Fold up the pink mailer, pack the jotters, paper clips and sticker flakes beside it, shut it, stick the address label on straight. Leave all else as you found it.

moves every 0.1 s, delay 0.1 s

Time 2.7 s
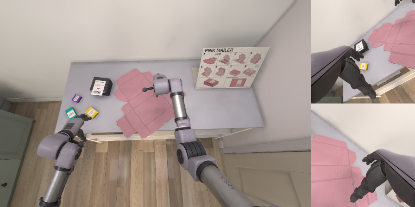C569 R504691348500600500498500600096t515488623i526605624m505606625r484606622l460602603e535638247 L410681280500600500503500400096t515512623i526395624m505394625r484394622l460398603e404638175

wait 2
R502500502501502500500
R505501504503504500500
R509501507505506501500
R512501509507508501500
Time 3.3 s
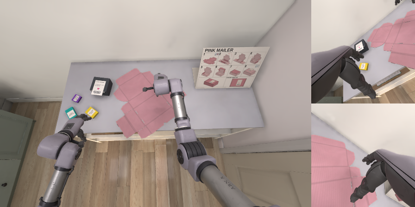C569 R506691350499600504503496600096t515488623i526605624m505606625r484606622l460602603e536639247 L410681280500600500503500400096t515512623i526395624m505394625r484394622l460398603e404638175

R515500512510510501500
R518500514512512502500
R521499515515513503500
R522497516517513505500
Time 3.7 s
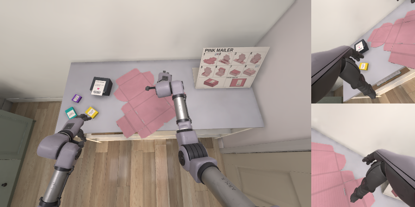C569 R512691355499598518517483597096t515488623i526605624m505606625r484606622l460602603e537640246 L410681280500600500503500400096t515512623i526395624m505394625r484394622l460398603e404638175

R522494515519511506500
R522491515521510507500
R521489513523508508500
R518487511524505510500
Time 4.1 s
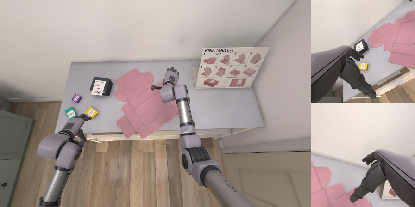C569 R521688363495589545534460585096t515488623i526605624m505606625r484606622l460602603e540642242 L410681280500600500503500400096t515512623i526395624m505394625r484394622l460398603e404638175

R513486508524501512500
R508482505524496513500
R499473505525490512500
R487459507526482509500
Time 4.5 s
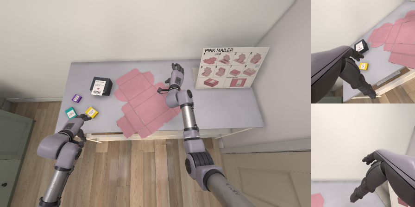C569 R525680367480567571542440568096t515488623i526605624m505606625r484606622l460602603e544645238 L410681280500600500503500400096t515512623i526395624m505394625r484394622l460398603e404638175

R474452506524474505500
R467454501519469500500
R467461497514467493500
R468469495509466484500
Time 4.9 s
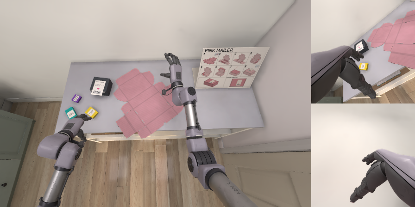C569 R511659368446542573515420558096t515488623i526605624m505606625r484606622l460602603e546644241 L410681280500600500503500400096t515512623i526395624m505394625r484394622l460398603e404638175

R477481494505468477500
R486492492500471474500
R498502490495475472500
R509507489490479471500
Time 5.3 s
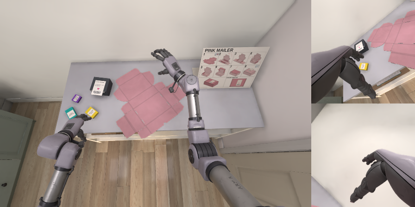C569 R504656364438563548463423553096t515488623i526605624m505606625r484606622l460602603e548640249 L410681280500600500503500400096t515512623i526395624m505394625r484394622l460398603e404638175

R521510490486484471500
R530510490484489471500
R537508490483494471500
R540504489482499473500
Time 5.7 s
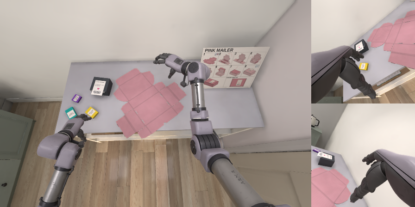C569 R517661358464591522429458556096t515488623i526605624m505606625r484606622l460602603e549635256 L410681280500600500503500400096t515512623i526395624m505394625r484394622l460398603e404638175

R543500488482502475500
R543495488483504478500
R541492488485506480500
R537490489486508482500
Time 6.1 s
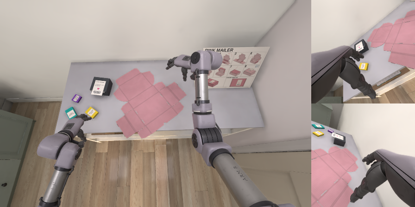C569 R536660352496600499425498566096t515488623i526605624m505606625r484606622l460602603e550631262 L410681280500600500503500400096t515512623i526395624m505394625r484394622l460398603e404638175

R532490489488508485500
R526490490490507487500
R521490491493506490500
R513493494495504493500
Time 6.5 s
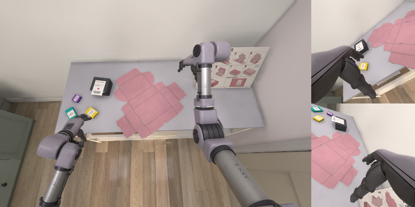C569 R548655347514598484435521573096t515488623i526605624m505606625r484606622l460602603e550628264 L410681280500600500503500400096t515512623i526395624m505394625r484394622l460398603e404638175

R508496496497503496500
R503498499498501498500
hold
hold
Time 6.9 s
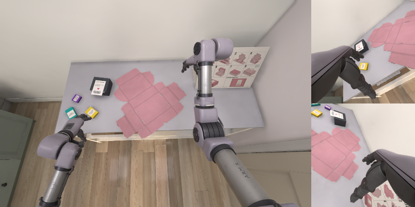C569 R550654346517597480437526573096t515488623i526605624m505606625r484606622l460602603e550627265 L410681280500600500503500400096t515512623i526395624m505394625r484394622l460398603e404638175

R500500500
hold
B507501501
B518502502
B527504504
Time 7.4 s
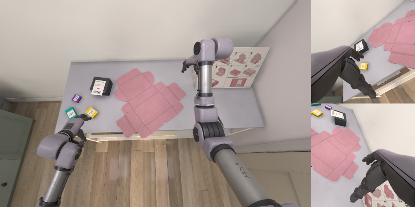C569 R550654346517597480437526573096t515488623i526605624m505606625r484606622l460602603e550627265 L410681280500600500503500400096t515512623i526395624m505394625r484394622l460398603e404638175

B526504503
hold
hold
hold
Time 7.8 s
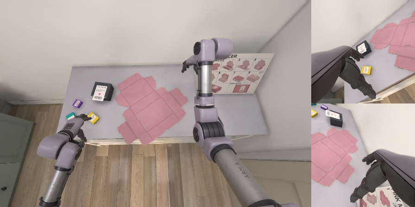C569 R550654346517597480437526573096t515488623i526605624m505606625r484606622l460602603e550627265 L410681280500600500503500400096t515512623i526395624m505394625r484394622l460398603e404638175

hold
hold
hold
hold
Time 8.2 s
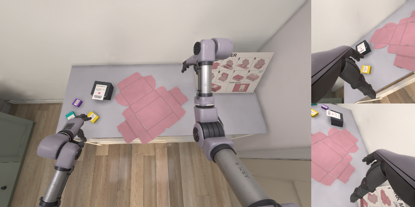C569 R550654346517597480437526573096t515488623i526605624m505606625r484606622l460602603e550627265 L410681280500600500503500400096t515512623i526395624m505394625r484394622l460398603e404638175

hold
R496516505 L514495501497503500500
R491532512 L530490503494505500500
R485539518 L541487505491507499500
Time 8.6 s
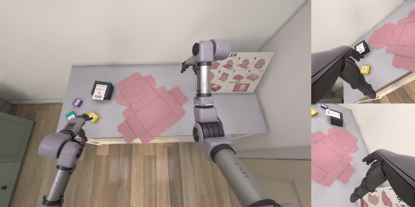C569 R549661348517596480437526573096t515488623i526605624m505606625r484606622l460602603e549627266 L416679281500600496499496400096t515512623i526395624m505394625r484394622l460398603e412643178

R480534522 L543486505490508499500
R473525524 L544485506490508499500
R473513523 L544486507490508500500
R482504515 L540487514490508500500
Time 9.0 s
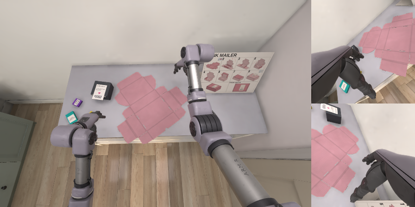C569 R539671357517596479437527573096t515488623i526605624m505606625r484606622l460602603e545619272 L433673282500598483489483402096t515512623i526395624m505394625r484394622l460398603e442653195

R492501506 L531490522491507501500
L513497528494504502500
L498502528498502502500
L492503519
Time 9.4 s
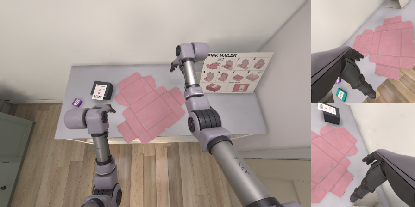C569 R537672359517597480437526573096t515488623i526605624m505606625r484606622l460602603e544617273 L440671292496597474482474405096t515512623i526395624m505394625r484394622l460398603e454652213

L496501507500500501500
hold
hold
hold
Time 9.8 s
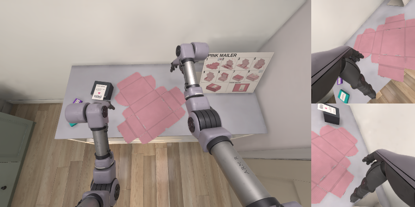C569 R537672359517597480437526573096t515488623i526605624m505606625r484606622l460602603e544617273 L439672294495596474483474405096t515512623i526395624m505394625r484394622l460398603e454652214

R500503500e500504499 L500503500e500503499
R500508500e500509499 L500509500e500509499
R500515499e500516499 L500515500e500515499
R500520500e500520500 L500520499e500520499
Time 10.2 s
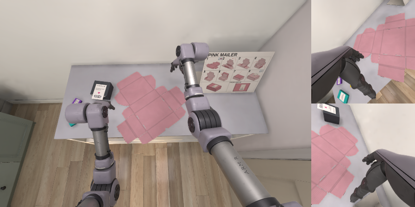C569 R537672359517597480437526573096t515488623i526605624m505606625r484606622l460602603e544617273 L439672294495597474483474405096t515512623i526395624m505394625r484394622l460398603e454652214

R500525500e500522500 L500524500e500522498
R500527500e500522500 L500527500e500522497
R500525500e500522500 L500525500e500521498
R500522500e500522500 L500523500e500522499
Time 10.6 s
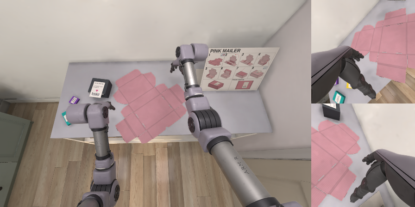C569 R537674359517597480437526573096t515488623i526605624m505606625r484606622l460602603e544617273 L439674294495596474483474405096t515512623i526395624m505394625r484394622l460398603e453652213

R500520501e500522500 L500521500e500522500
R500521500e500523500 L500521501e500522500
R500523500e500523499 L500522500e500522500
R500523500e500523499 L500522500e500522500
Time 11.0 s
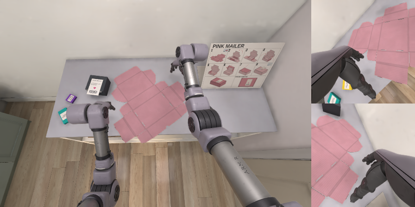C569 R537673359517597480437526573096t515488623i526605624m505606625r484606622l460602603e544616273 L439673294495597474483474405096t515512623i526395624m505394625r484394622l460398603e453651213

R500522500e500522500 L500522500e500522499
R500521500e500522500 L500521500e500521500
R500520500e500522500 L500520500e500521500
R500521500e500522500 L500521500e500522500
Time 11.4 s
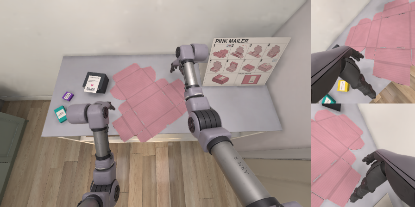C569 R537673359517597480437526573096t515488623i526605624m505606625r484606622l460602603e544617273 L439673294495597474483474405096t515512623i526395624m505394625r484394622l460398603e453652213

R500521500e500522500 L500521500e500522500
R500521500e500522500 L500521500e500522500
R500522500e500523500 L500522500e500522500
R500519500e500522500 L500519500e500521501
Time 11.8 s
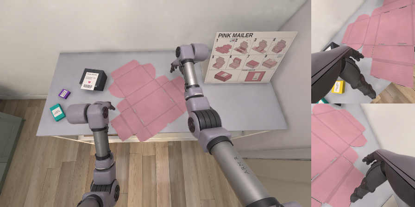C569 R537673359517597480437526573096t515488623i526605624m505606625r484606622l460602603e544616273 L439673294495597474483474405096t515512623i526395624m505394625r484394622l460398603e453651213

R500515500e499521500 L500515500e500521503
R500508500e499513500 L500507500e500513502
hold
hold
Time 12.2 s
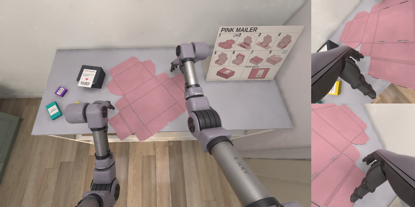C569 R537671359517597480437526573096t515488623i526605624m505606625r484606622l460602603e544617273 L439671294495597474483474405096t515512623i526395624m505394625r484394622l460398603e454652214

hold
L500502500
hold
R500506500 L500506500
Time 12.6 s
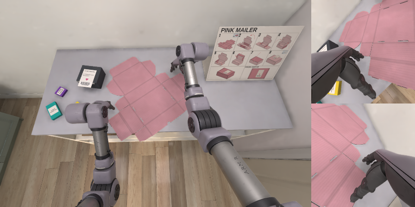C569 R537672359517597480437526573096t515488623i526605624m505606625r484606622l460602603e544617273 L439672294495597474483474405096t515512623i526395624m505394625r484394622l460398603e454652214

R500518500 L500518500
R501526499 L501526500
R501524498501500500500 L501525499
R503515495501501500500 L502516497501500500500
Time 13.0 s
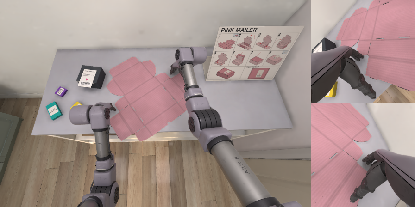C569 R538680359517597480437526573096t515488623i526605624m505606625r484606622l460602603e544617273 L440680294495596474483474405096t515512623i526395624m505394625r484394622l460398603e453653211

R507507488500503500500 L502506495
R513504477499504500500 L502505492499501500500
R517504466499505499500 L503504491498502500500
R519504460499505499500m500497501 L503504490m500500501
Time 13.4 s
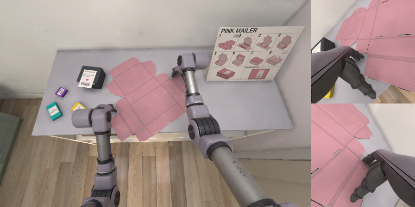C569 R541681352515597481441524577096t515488623i526606624m505609625r484606622l460602603e546628263 L440681293495597476482476405096t515512623i526395624m505392624r484394622l460398603e454653208

R518504459498505499500m500497501 L503504490498502500500
R517503460498505499500m500496501 L502504491498503499500m500503502
R515503462498506499500 L501504494m500505502
R513504465497506500500m500496501 L500504496497502500500
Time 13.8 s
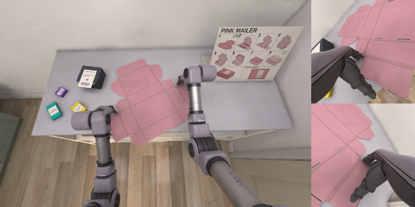C569 R547681338514597481446524581096t515488623i526606624m505607625r484606622l460602603e547638252 L440681291495597477479477405096t515512623i526395624m505389624r484394622l460398603e454653206

R512503466497505500500 L500504498497502500500m500507502
R511503464497505499500 L500504498497503500500m500507502
R510504463498505499500i500499500m500497501 Lm500507502
R509504464498505499500 L500504497497502500500
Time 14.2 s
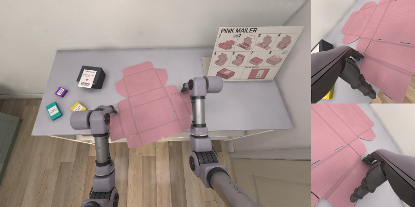C569 R552681324512597480453524585096t515488623i526606624m505606625r484606622l460602603e549646237 L440681292494597477476476406096t515512623i526395624m505391625r484394622l460398603e453653206

R510504463498505499500 L501505497497502500500m500507502
R509504463497505500500 L502505497498502500500
R508504462497505500500 L503505496498502500500m500506501
R508504461497505500500 L504504496497503500500
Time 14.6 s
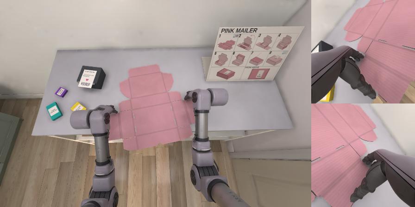C569 R555681310510597479459523588096t515488623i526605624m505607625r484606622l460602603e550651224 L440681292493597478474477406096t515512623i526394624m505395626r484394622l460398603e453653207

R507504461497505499500 L505504496
R506504465497505499500m500496502 L505504497497502500500
R505504471497504499500 L504504497m500501501
R503504479497503500500 L503504497498502500500m500499501
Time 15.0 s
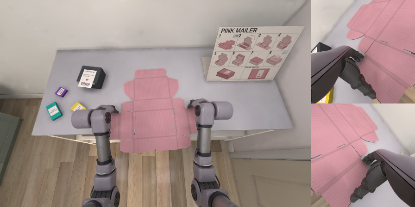C569 R557681298509597479465523591096t515488623i526605624m505609625r484606622l460602603e549653212 L441681292493597477472476407096t515512623i526394624m505399626r484394622l460398603e454653208

Rm500494501 L503504497m500498501
R501504493m500493501 Lm500496500
Lm500495500
Rm500493502 Lm500494500
Lm500493500
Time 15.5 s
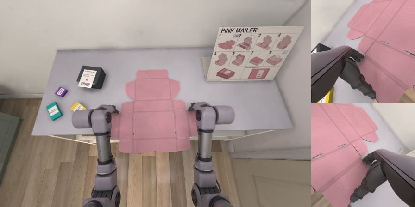C569 R557681295509597478466523591096t515488623i526605624m505607625r484606622l460602603e550653210 L442681292492597478471476407096t515512623i526394624m505398626r484394622l460398603e455653207

R501502496 L501502497m500492499
R501496496e499492502 L502496497m500491499e500492502
R501488497e499483502 L502487498m500491499e501483502
R500478500m500501499e499477503 L501478500m500498500e501477503
R499472501m500504499e499477504 L499472501m500503500e500477504
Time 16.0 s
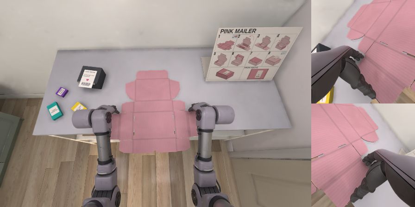C569 R558681294509597477466525591096t515488623i526605624m505601627r484606622l460602603e549652211 L442681291492597476471475408096t515512623i526394624m505390625r484394622l460398603e455652208

R500474500m500505499e499478503 L499474500e500478503
R500478499e500479501 L500478500e500479501
R500480500e500479500 L501480500m500501500e500479500
R500482500e500479499 L500482500e500479500
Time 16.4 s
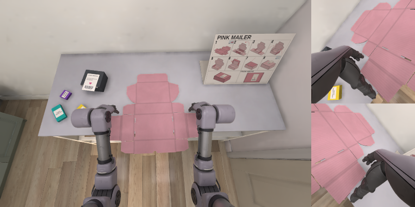C569 R558680295509597476466525591096t515488623i526605624m505606626r484606622l460602603e549652211 L442680292492597476471475408096t515512623i526394624m505393625r484394622l460398603e455652209

R500486500e501479498 L500486500e500479498
hold
hold
hold
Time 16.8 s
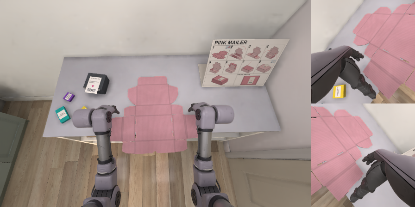C569 R558682295509597476466526591096t515488623i526605624m505606626r484606622l460602603e549653210 L442682292492597476471474408096t515512623i526394624m505393625r484394622l460398603e455653208

hold
hold
R503504494506493505500 L504504496502511499500
R506509488513485511500 L509508491505522499500
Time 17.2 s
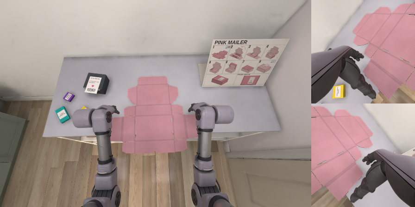C569 R557682295508597477466525591096t515488623i526605624m505606626r484606622l460602603e552653208 L442682292492597476470475408096t515512623i526394624m505393625r484394622l460398603e454653207

R508512483516482514500 L514511487507529498500
R506512484517481515500 L516511488508531498500
R503511487517481516500 L514510493508531498500
R502512485516481517500 L516510493507531498500
